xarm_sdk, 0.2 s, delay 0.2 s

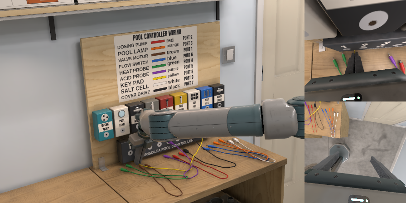R 424 -378 560, 0 0 -100, 0 -100 0, 128. L 811 408 17, 42 3 -91, 6 -100 0, 3. Base. Camera -643 1184 783, 82 -49 -29, -53 -85 -5
right.set_servo_cartesian([424.2, -377.5, 560.0, -179.9, 0.1, -0.1])
right.set_gripper_position(850)
left.set_servo_cartesian([810.9, 407.6, 16.7, -179.8, -25.1, 3.5])
left.set_gripper_position(18)
base.move(0.0, 0.0, 0.0)

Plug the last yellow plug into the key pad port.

right.set_servo_cartesian([424.0, -377.6, 560.1, -179.9, 0.1, -0.1])
left.set_servo_cartesian([803.4, 405.4, 19.6, -179.8, -25.2, 3.5])
left.set_gripper_position(0)
base.move(0.2, 0.0, 0.0)
